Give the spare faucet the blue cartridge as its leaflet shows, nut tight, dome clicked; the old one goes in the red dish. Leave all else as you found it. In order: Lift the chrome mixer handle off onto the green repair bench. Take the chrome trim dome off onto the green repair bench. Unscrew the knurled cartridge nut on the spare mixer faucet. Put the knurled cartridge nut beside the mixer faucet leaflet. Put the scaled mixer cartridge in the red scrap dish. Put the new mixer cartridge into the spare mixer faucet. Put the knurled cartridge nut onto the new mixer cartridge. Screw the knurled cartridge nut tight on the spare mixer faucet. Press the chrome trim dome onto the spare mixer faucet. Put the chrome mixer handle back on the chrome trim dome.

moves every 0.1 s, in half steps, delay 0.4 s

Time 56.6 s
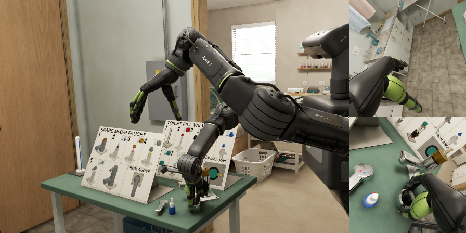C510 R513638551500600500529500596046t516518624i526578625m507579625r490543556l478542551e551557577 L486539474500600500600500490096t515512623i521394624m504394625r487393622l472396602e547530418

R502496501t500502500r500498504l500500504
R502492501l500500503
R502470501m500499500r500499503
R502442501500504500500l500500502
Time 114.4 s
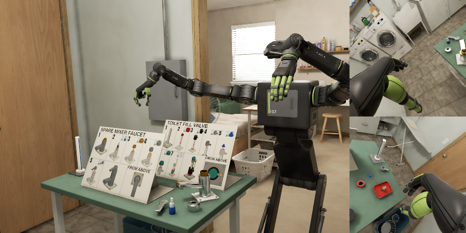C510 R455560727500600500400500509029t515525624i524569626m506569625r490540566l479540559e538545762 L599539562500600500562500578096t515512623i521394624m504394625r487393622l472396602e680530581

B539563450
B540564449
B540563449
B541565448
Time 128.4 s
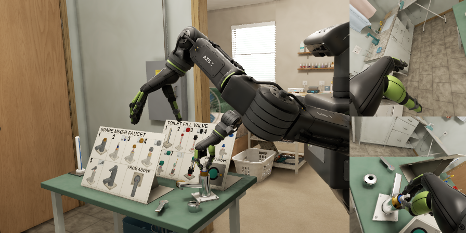C510 R526610582493600496400493500006t515535624i524560625m506551625r490543556l478542551e613548632 L487539472500600500600500491096t515512623i521394624m504394625r487393622l472396602e548529414

Rt500481501i500519500m500526501r500498506l500499503
Ri500513500m500521501r500499504l501498506
Rt500493500l500499504
Rr500500502
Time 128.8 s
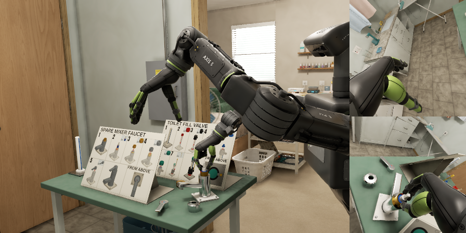C510 R526611582494600496400494500016t515529624i524565625m506556624r490543556l478542551e613548632 L487539472500600500600500491096t515512623i521394624m504394625r487393622l472396602e548529414

Rl500500502
Rr500500502
Rr500500502l500500502
R501496498r500500502
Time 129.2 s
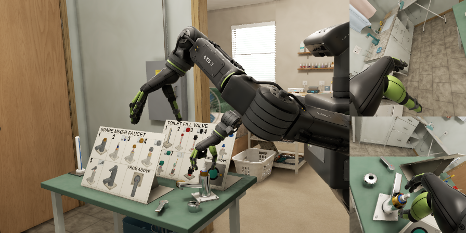C510 R526611582494600496400494500054t515513625i524581626m506581626r490541561l478540557e613548632 L487539472500600500600500491096t515512623i521394624m504394625r487393622l472396602e548529414

R501490498r500500502
R501464498
R499438502500504500500r500499501
R485428521501520498500r500499501
R466440545503540495500
R442472572503556495500e454470485
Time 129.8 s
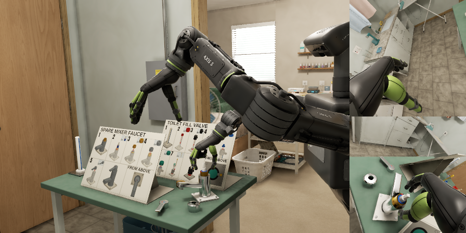C510 R526609582494600496400494500054t515512624i524581626m506581626r490541565l478540559e614548632 L487539472500600500600500491096t515512623i521394624m504394625r487393622l472396602e548529414

R429510592501562496500
R427544598501562496500
R434570588501556496500
R448598571502548497500
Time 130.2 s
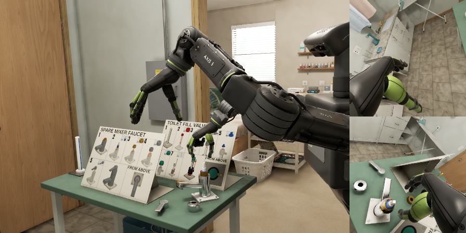C510 R523597587495600498401495515054t515512624i524581626m506581626r490540566l478540559e612545631 L487539472500600500600500491096t515512623i521394624m504394625r487393622l472396602e548529414

R463614552502538497500
R479610530501526498500
R491594513500518500500
R500556503e470520484
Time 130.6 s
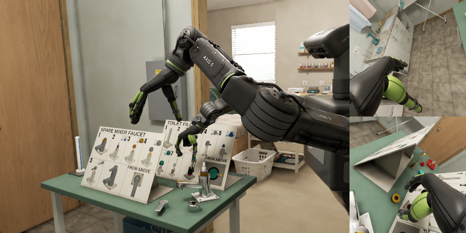C510 R507605607498600499417499556054t515512624i524581626m506581626r490540566l478540559e598543627 L487539472500600500600500491096t515512623i521394624m504394625r487393622l472396602e548530415

R503518500502502501500
hold
hold
R502510497t500504500i500496500m500496500
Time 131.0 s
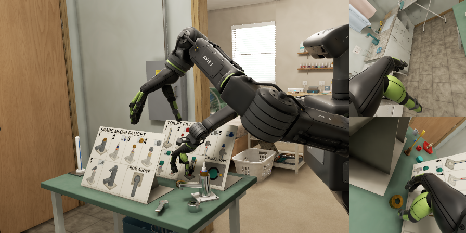C510 R501630615501600499432501573054t515512624i524581626m506581626r490540566l478540559e586550621 L487539472500600500600500491096t515512623i521394624m504394625r487393622l472396602e548530415

R501524496t500505500i500498500m500498500
R501530496t500504500i500497500m500497500
R502528497t500503500i500498500m500498500
R504524498t500499500i500499500m500499500
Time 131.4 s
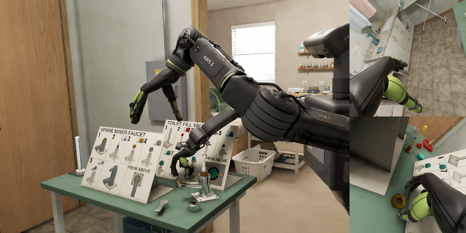C510 R501631615500600500432500573054t515512624i524581626m506581626r490540566l478540559e586550621 L487539472500600500600500491096t515512623i521394624m504394625r487393622l472396602e548530415

R504516498t501500500i500499500
Rt500499500
hold
R501496498
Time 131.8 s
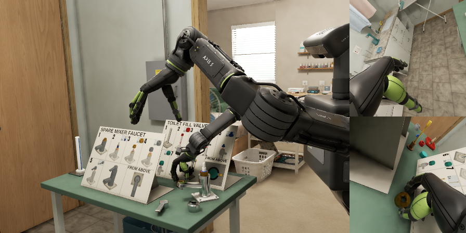C510 R501637615500600500432500573046t515517624i524578626m506577626r490540566l478540559e584553620 L487539472501600500600500491096t515512623i521394624m504394625r487393622l472396602e548530415

hold
Rt500501500
hold
Rt500512500i500487500m500488500
Rt500512500
Rt500501500i500498500m500498500
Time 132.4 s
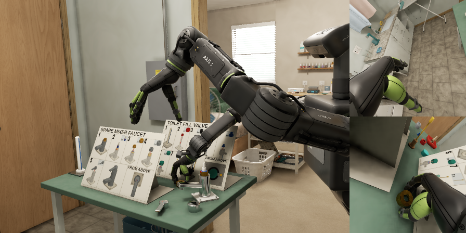C510 R501639615500600500432500573046t515516624i524577626m506577626r490540566l478540559e584554620 L487539472500600500600500491096t515512623i521394624m504394625r487393622l472396602e548530415

Rt502519495i498493497m500496497r500500499l501500499
Rt504534488i498486495m500488494r500500497l501500497
Rt504535487i498483495m500486494
R501482498t503535487i498479494m499482494r500500497
R501456498m499482493r500500497l500500498
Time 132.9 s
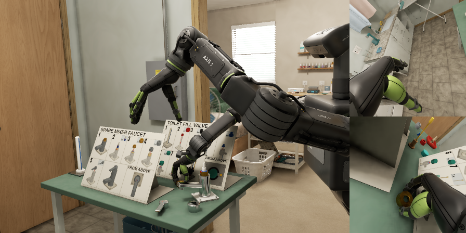C510 R501639615500600500432500573036t515520625i524571626m506571626r490540566l478540559e584554620 L487539472500600500600500491096t515512623i521394624m504394625r487393622l472396602e548530415

R503422495l501501498
R508396489r500500497l501501498
R516382477t504537485i497478494m500482493r500500497l500501498
R528384463t505542481i496476492m500480492l500500498e521456508
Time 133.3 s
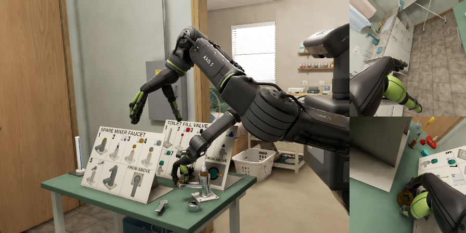C510 R501638615500600500432500573033t516524624i525572626m506571625r490540563l479540556e584554620 L487539472501600500600500491096t515512623i521394624m504394625r487393622l472396602e548530415

R542392444t506546478i496474491m499477491r500501498l500500498e523456506
R554406426t506547476i496473490m499476490l500501498e519464504
R563432413t506546477m500477490r499501498e512474501
R570452403t506544479i496474491r499501499e501476496
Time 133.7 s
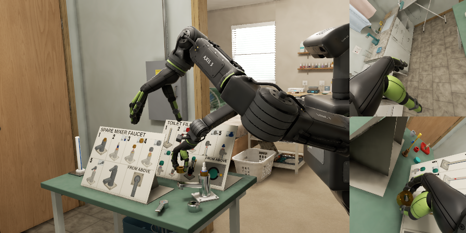C510 R504616612499600500432500573032t515524624i525571626m506571625r490540559l479541553e591544623 L487539472500600500600500491096t515512623i521394624m504394625r487393622l472396602e548530415

R571480406t505542481i495476492m500479491e490480490
R563510417t505539483i495478493m499481492r500502499
R544534440t504537485i496479493m499482493
R521546470t504535486i497480494m499483494
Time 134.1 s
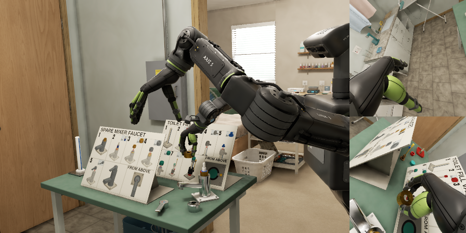C510 R513599598499600500432499573032t515524624i526571625m506570625r490541557l478542551e594538624 L487539472501600500600499491096t515512623i521394624m504394625r487393622l472396602e548530415

R507538493t504532489i497481495m499485495
R503518500498500499500t503524492i497486496m500489496
Rt503524493
Rt502525492i498485496m500488496
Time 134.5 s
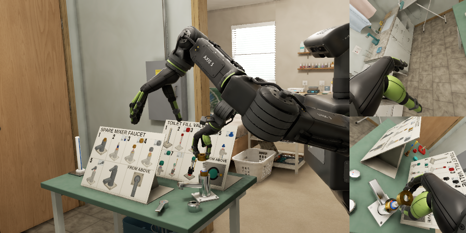C510 R526601581499600501432499573032t515524624i525571625m507570625r490543556l478542551e591537622 L487539471500600500600500491096t515512623i521394624m504394625r487393622l472396602e548530415

Rt503532489i498481495m500485495
R502504497t503536486i497480494m500484494
R502514497
R501522498
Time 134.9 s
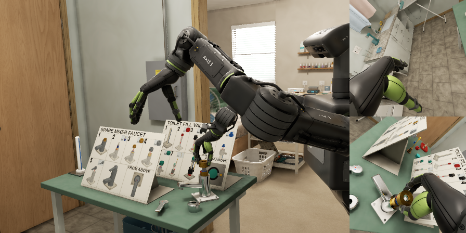C510 R526605581500600500432500573033t516523624i524571625m506570625r490543556l478542551e590538622 L487539472501600500600499490096t515512623i521394624m504394625r487393622l472396602e548530415

R501522498
R503522500
R503518500
R501512498
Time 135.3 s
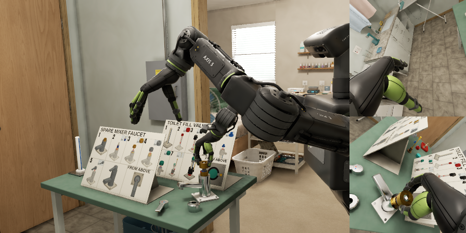C510 R527607581500600500432500573033t516523624i524571625m506570625r490543556l478542551e590539622 L487539471500600500600500491096t515512623i521394624m504394625r487393622l472396602e548530415

hold
hold
Rt505540483i497477493m499481492
Rt504538485i497478493m499482493
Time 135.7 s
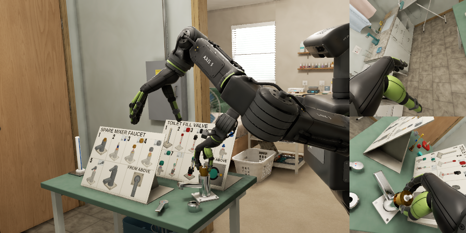C510 R526612581500600500432500573032t516523624i524571625m506570625r490543556l478542551e588541622 L487539472500600500600500491096t515512623i521394624m504394625r487393622l472396602e548530415

R504500498500504500500
R503500500500512500500t504537486i497479494m500483494
R503500500500538500500t504533488i497481495m500485495
R503500500500574500500t504530489i498483495m500486495e439494455
R501502498501598498500t503528491i498484496m500487496
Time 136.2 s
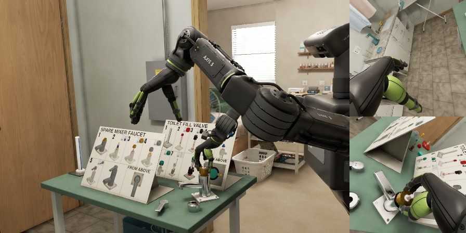C510 R526612581500600500432500574032t515524624i524571625m506570625r490543556l478542551e588542621 L487539471500600500600500491096t515512623i521394624m504394625r487393622l472396602e548530415

R503502500501608498500t503527492m500488496
R503500500501610498500t503526492i497486496m500489496e445498447
R503502502498610499500e451482444
R503500502500610500500t503525493i498486497e462490454
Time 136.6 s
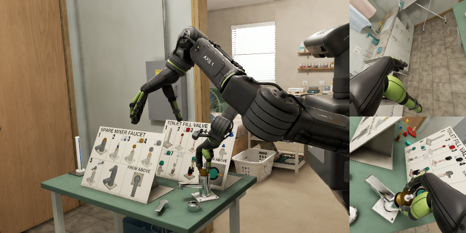C510 R526612581499600500464500593033t515523624i524571625m506570625r490543556l478542551e582541617 L487539471500600500600500491096t515512623i521394624m504394625r487393622l472396602e548530415

R503500502500608500500i498487497m500490497
R503500502500608500500t504525493
R503500502498610499500
R503500502498610499500t504524493e497520500
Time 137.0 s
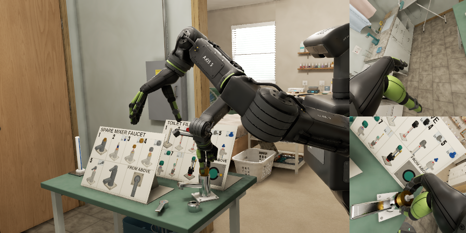C510 R526613581500600500543500590033t514523624i524570625m506570625r490543556l478542551e570540606 L487539471500600500600500491096t515512623i521394624m504394625r487393622l472396602e548530415

R503500502500608500500
R504500501500610500500
R504500501500610500500
R505500503499610502500
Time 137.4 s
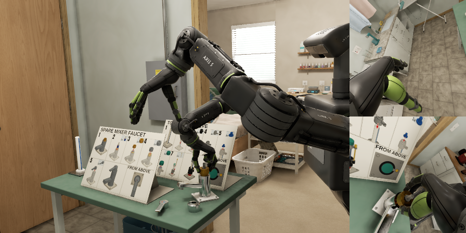C510 R526613580500600500597500523033t514522624i524570625m505570625r490543556l478542551e566544603 L487539471500600500600500491096t515512623i521394624m504394625r487393622l472396602e548530415

R505500503499610502500
R504500501497612500500
R504500501497610500500
R504500501499608502500
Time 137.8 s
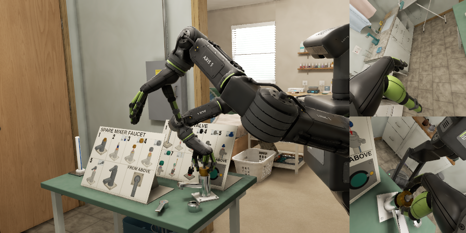C510 R526613580500600501589500455033t515522624i524570625m505570625r490543556l478542551e570546607 L487539471500600500600500491096t515512623i521394624m504394625r487393622l472396602e548530415

R504500501500610500500
R504500501497586500500
R504500501497544500500
hold
